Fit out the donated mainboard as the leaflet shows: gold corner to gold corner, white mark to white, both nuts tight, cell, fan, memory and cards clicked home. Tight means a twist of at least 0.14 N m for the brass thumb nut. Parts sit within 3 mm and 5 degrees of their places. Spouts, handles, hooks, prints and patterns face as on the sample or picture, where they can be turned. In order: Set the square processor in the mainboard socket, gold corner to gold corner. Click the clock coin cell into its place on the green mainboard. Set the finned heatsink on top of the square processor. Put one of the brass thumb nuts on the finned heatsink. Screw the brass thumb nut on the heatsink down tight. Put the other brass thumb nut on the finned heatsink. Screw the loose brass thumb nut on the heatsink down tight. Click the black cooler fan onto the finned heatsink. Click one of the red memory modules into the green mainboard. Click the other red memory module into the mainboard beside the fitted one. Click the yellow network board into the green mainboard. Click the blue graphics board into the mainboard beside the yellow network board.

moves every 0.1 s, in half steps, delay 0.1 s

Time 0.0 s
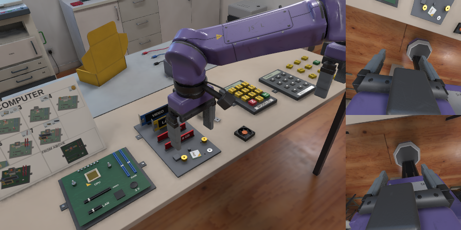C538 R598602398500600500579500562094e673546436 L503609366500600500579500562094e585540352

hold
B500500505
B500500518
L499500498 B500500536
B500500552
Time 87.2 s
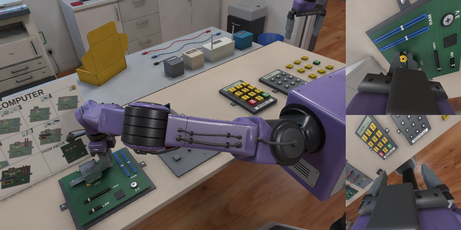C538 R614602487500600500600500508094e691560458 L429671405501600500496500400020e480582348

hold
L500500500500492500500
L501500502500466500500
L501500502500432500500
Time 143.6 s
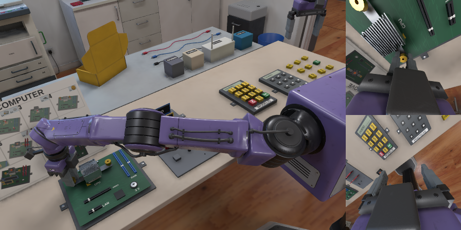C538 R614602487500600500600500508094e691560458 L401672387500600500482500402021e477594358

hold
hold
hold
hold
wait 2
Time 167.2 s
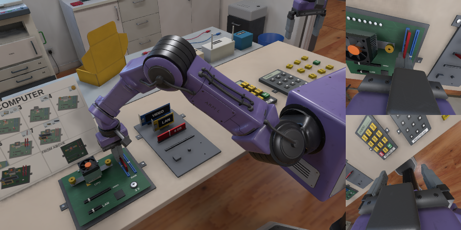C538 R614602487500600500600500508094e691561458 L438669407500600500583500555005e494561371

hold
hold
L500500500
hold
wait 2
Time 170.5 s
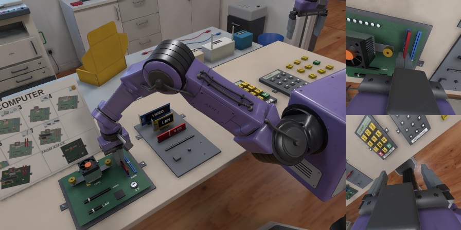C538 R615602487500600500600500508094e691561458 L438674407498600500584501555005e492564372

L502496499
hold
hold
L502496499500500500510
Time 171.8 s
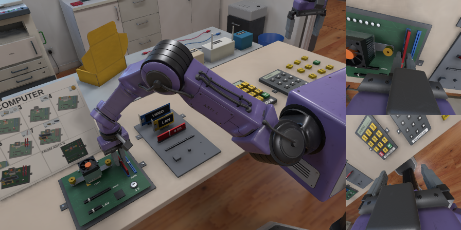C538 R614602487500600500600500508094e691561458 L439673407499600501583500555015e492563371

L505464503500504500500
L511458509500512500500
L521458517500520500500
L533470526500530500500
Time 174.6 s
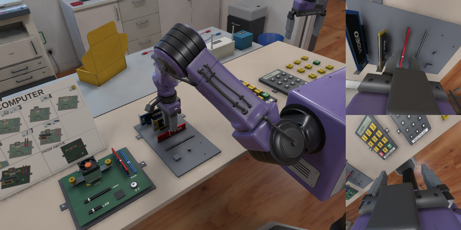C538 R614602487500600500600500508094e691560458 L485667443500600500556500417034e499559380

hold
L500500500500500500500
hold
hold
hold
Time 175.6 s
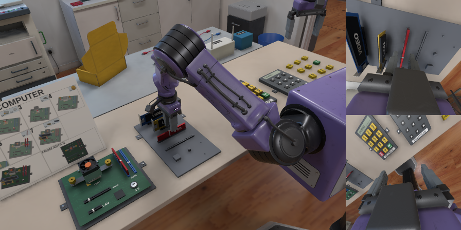C538 R614602487500600500600500508094e691560458 L485668444500600500555500417018e499559380

L502534499
L499540498
L500534500
L500524500
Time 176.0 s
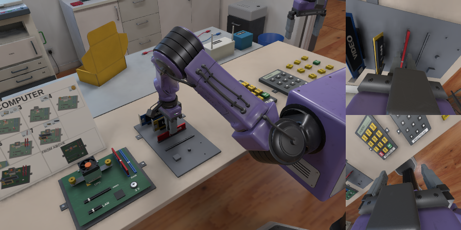C538 R614602487500600500600500508094e691560458 L485673444500600500555500417018e498561383

L500514500
hold
hold
hold
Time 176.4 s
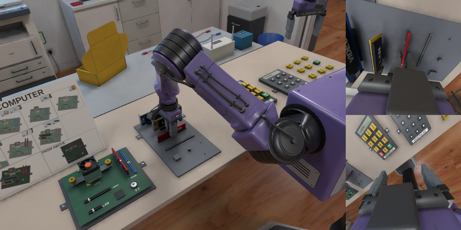C538 R614602487500600500600500508094e691560458 L485676444500600500555500417018e498563384

L500500500500500500482
hold
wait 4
L500498500
L500496500
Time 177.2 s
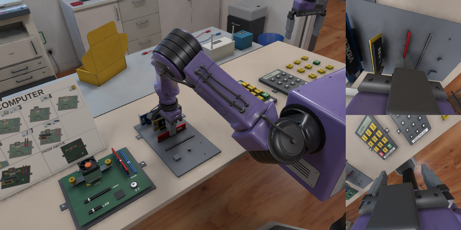C538 R614602487500600500600500508094e691560458 L485676444500600500555500417005e498563384

L500488500
L500478500
L497462497500498500500
L494452493500492500500
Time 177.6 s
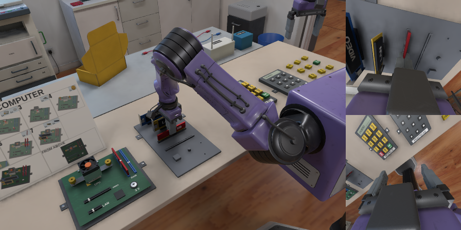C538 R614602487500600500600500508094e691560458 L485673444500600500555500417005e498562383

L486452487500482500500
L477458479500474500500
L467470474499464498500
L459480468499458498500
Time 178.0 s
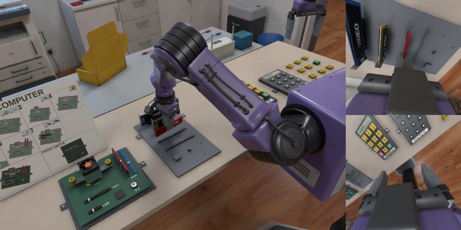C538 R614602487500600500600500508094e691560458 L483666442500600501562501422005e499558379

L456486465500454500500
L456490465500452500500
L456494463498452501500
L456496465498452501500
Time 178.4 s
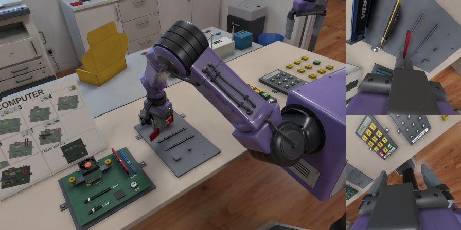C538 R614602487500600500600500508094e691560458 L475663435500600501582500443005e500555375

L456500463498452501500
L455502465500452500500
L455502465500452500500
L456500465500452500500
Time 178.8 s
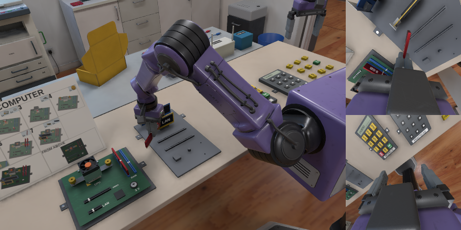C538 R614602487500600500600500508094e691560458 L467663429500600500595500469005e500555374

L456500463500452500500
L456502463500452500500
L456502463498452501500
L456502465498452501500
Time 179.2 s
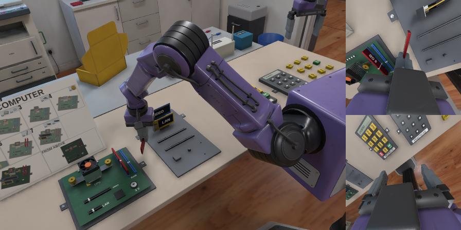C538 R614602487500600500600500508094e691560458 L460663423500600501600500498005e500555372

L456502465499452502500
L456502465501452502500
L456502463501452502500
L456502465500452500500
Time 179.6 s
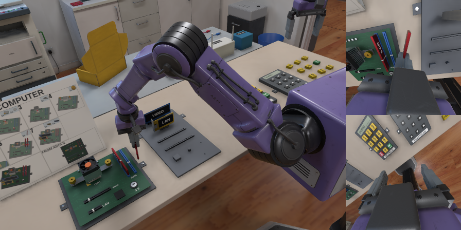C538 R614602487500600500600500508094e691560458 L452664417500600500596500526005e499555372

L459508466500456500500
L466516470500462500500
L475526478500472500500
L484530488500482500500
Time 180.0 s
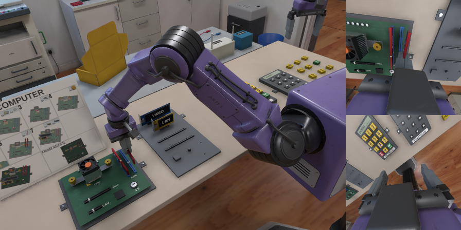C538 R614602487500600500600500508094e691560458 L445666411500600500587500550005e497557372

L492526494
L498518499
hold
L502504499
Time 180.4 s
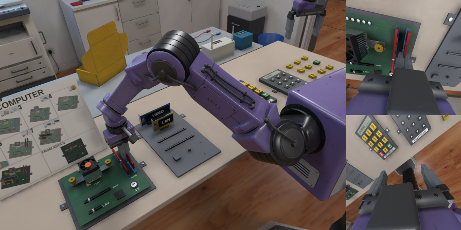C538 R614602487500600500600500508094e691560458 L444670410500600500584500555005e495559374

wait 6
L500500500
L500504500
L500510500
L500514500
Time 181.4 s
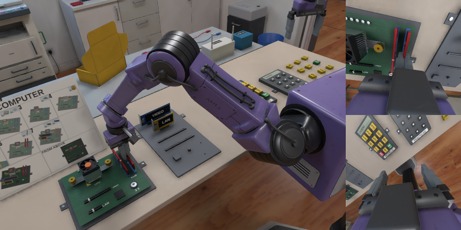C538 R614602487500600500600500508094e691560458 L444670410500600500584500555005e495560374

L500518500
L500520500
L500520500
L499518498
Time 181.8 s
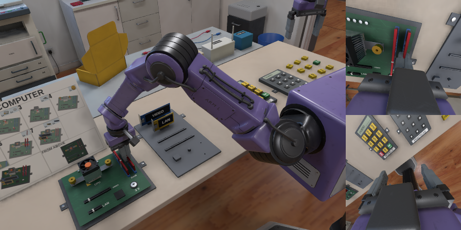C538 R614602487500600500600500508094e691560458 L444673410500600500583500555005e494561375

hold
hold
L500514500
L500512500
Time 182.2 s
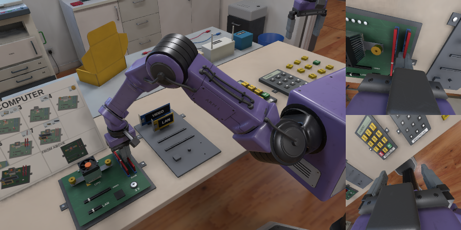C538 R614602487500600500600500508094e691560458 L444674410500600500583500555005e494562375

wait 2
L500514500
L500518500
L500526500
L499532498
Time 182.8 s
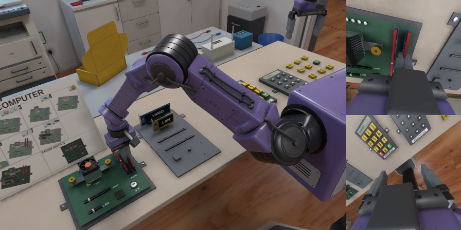C538 R614602487500600500600500508094e691560458 L444674410500600500584500555005e494562375

L499536498
L499538498
L499540498
hold
hold
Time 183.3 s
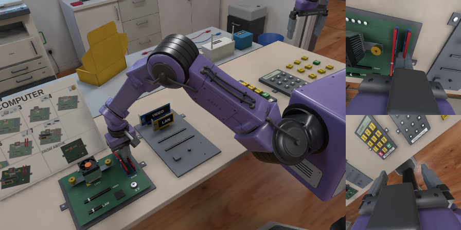C538 R615602487500600500600500508094e691560458 L444674410499600500584501555005e494563376

L499530498
L499518498e495504491
L499508498
L499498498
L500496500
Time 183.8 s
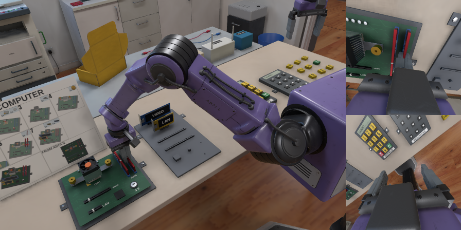C538 R614602487500600500600500508094e691561458 L444674410499600500584500555005e494562374

hold
hold
hold
L500496500500500500510
hold
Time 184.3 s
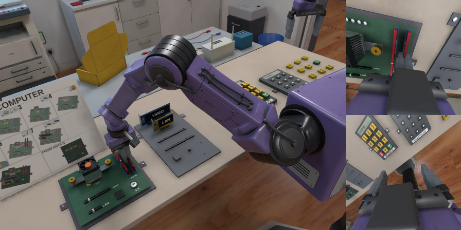C538 R614602487500600500600500508094e691561458 L444674410500600501584500555005e494562374

hold
hold
hold
hold
L500496500
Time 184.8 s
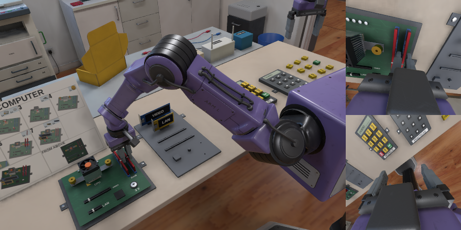C538 R614602487500600500600500508094e691561458 L444673410500600501583500555015e494561374

L500490500
L502476501
L503464503500496500500
L509454510500488500500
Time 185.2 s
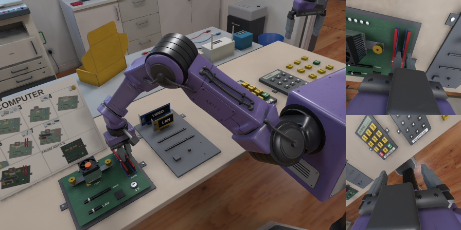C538 R614602487500600500600500508094e691561458 L444671411500600501583500555015e494561373

L514454519498480501500
L521462529498470501500
L528472538500462500500
L532482545499458498500
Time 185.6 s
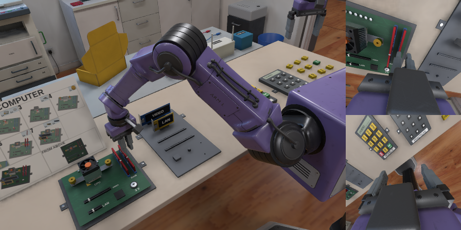C538 R614602487500600500600500508094e691561458 L446663414499600500576500565015e499556375

L532486547499454498523
L533486549500454500500
L535486548500454500500
L535486548500454500500
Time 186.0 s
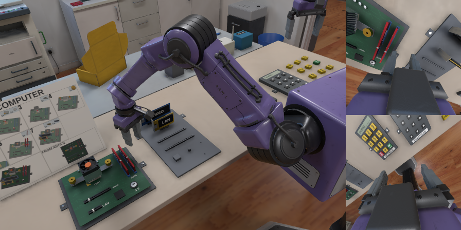C538 R614602487500600500600500508094e691561458 L452661422500600500555500583038e504554382

L534488546500454500500
L534486546502454499500
L534486546502454499500
L534486546502452499500
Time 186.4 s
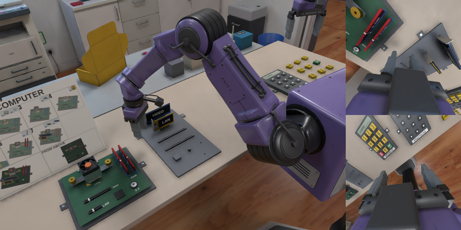C538 R614602487500600500600500508094e691561458 L457659429500600500534500594038e511553388

L532490547500452500500
L533492549500454500500
L533496549500454500500
L535498548500454500500
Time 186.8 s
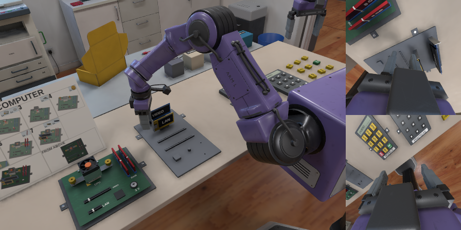C538 R614602487500600500600500508094e691561458 L464657438499600500502500600038e517554394

L534500546500454500500
L534500546500454500500
L532502547500454500500
L534506546500454500500
